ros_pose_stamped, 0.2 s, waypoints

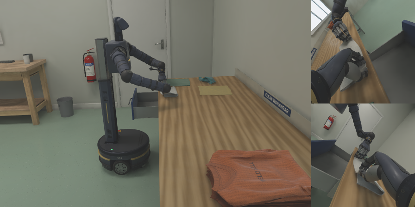R 434 -257 840, -4 60 -80, -5 80 60, 0, tips 16 42 122, 21 57 126, 4 57 125, -13 51 122, -28 53 109. L 406 -42 815, 0 -6 -100, -3 100 -6, 22, tips 16 -31 123, 21 -68 124, 4 -69 124, -13 -67 122, -28 -69 109. Base. Camera 479 -2319 1490, -5 94 -34, 100 4 -4
right_pose: {position: {x: 0.4340, y: -0.2569, z: 0.8404}, orientation: {x: 0.028, y: -0.948, z: -0.318, w: 0.011}}
right_gripper: {position: 0.0000}
right_thumb: {thumb_x: 0.0159, thumb_y: 0.0422, thumb_z: 0.1224}
right_index: {index_x: 0.0208, index_y: 0.0568, index_z: 0.1257}
right_middle: {middle_x: 0.0042, middle_y: 0.0568, middle_z: 0.1247}
right_ring: {ring_x: -0.0128, ring_y: 0.0513, ring_z: 0.1219}
right_little: {little_x: -0.0280, little_y: 0.0531, little_z: 0.1092}
left_pose: {position: {x: 0.4064, y: -0.0423, z: 0.8151}, orientation: {x: -0.014, y: 0.999, z: -0.031, w: 0.001}}
left_gripper: {position: 0.0221}
left_thumb: {thumb_x: 0.0157, thumb_y: -0.0312, thumb_z: 0.1227}
left_index: {index_x: 0.0211, index_y: -0.0676, index_z: 0.1244}
left_middle: {middle_x: 0.0040, middle_y: -0.0690, middle_z: 0.1242}
left_ring: {ring_x: -0.0129, ring_y: -0.0674, ring_z: 0.1218}
left_little: {little_x: -0.0275, little_y: -0.0690, little_z: 0.1095}
base: {forward: 0.0000, left: 0.0000, turn_left: 0.000}

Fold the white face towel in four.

right_pose: {position: {x: 0.4338, y: -0.2564, z: 0.8412}, orientation: {x: 0.027, y: -0.949, z: -0.314, w: 0.012}}
right_thumb: {thumb_x: 0.0170, thumb_y: 0.0529, thumb_z: 0.1176}
right_index: {index_x: 0.0202, index_y: 0.0467, index_z: 0.1220}
right_middle: {middle_x: 0.0044, middle_y: 0.0529, middle_z: 0.1230}
right_ring: {ring_x: -0.0128, ring_y: 0.0517, ring_z: 0.1217}
right_little: {little_x: -0.0279, little_y: 0.0540, little_z: 0.1092}
left_pose: {position: {x: 0.4067, y: -0.0474, z: 0.8138}, orientation: {x: -0.015, y: 0.999, z: -0.029, w: 0.000}}
left_gripper: {position: 0.0015}
left_thumb: {thumb_x: 0.0164, thumb_y: -0.0439, thumb_z: 0.1201}
left_index: {index_x: 0.0211, index_y: -0.0587, index_z: 0.1235}
left_middle: {middle_x: 0.0040, middle_y: -0.0615, middle_z: 0.1239}
left_ring: {ring_x: -0.0129, ring_y: -0.0616, ring_z: 0.1216}
left_little: {little_x: -0.0275, little_y: -0.0632, little_z: 0.1095}
base: {forward: 0.0000, left: 0.0000, turn_left: -0.001}
